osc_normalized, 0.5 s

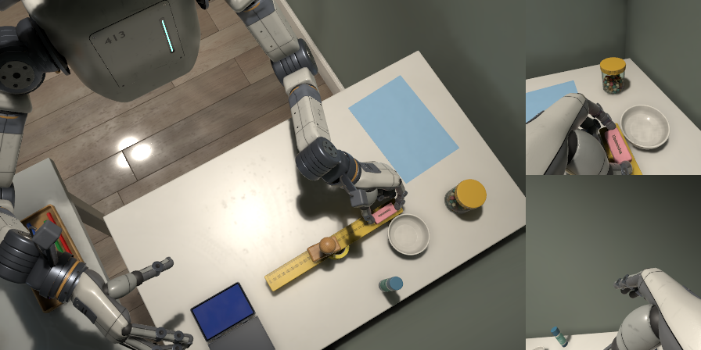R 497 -138 1073, 27 84 -47, 96 -20 20, 96, tips 15 -12 123, 21 106 124, 4 106 125, -13 107 122, -28 104 102. L 525 275 848, 56 -2 -83, -5 -100 -1, 30, tips 15 -16 124, 15 -76 125, 6 -45 62, -10 -42 56, -22 -42 51. Camera 572 -38 1805, -23 14 -96, 49 87 1

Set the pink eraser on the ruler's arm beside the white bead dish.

[0.000, 0.000, 0.000, 0.000, 0.000, 0.000, -1.00, 0.000, 0.000, 0.000, 0.000, 0.000, 0.000, 0.000, 0.000, 0.000, 0.000, 0.000, 0.000, 0.000, 0.000, 0.000, -0.001, 0.028, 0.000, 0.000, 0.000, 0.000, 0.18, -0.004, 0.120, 0.008, -0.009, -0.124, 0.013, 0.000, -0.002, 0.009, 0.002, 0.006, 0.010, 0.000, 0.000, 0.000]
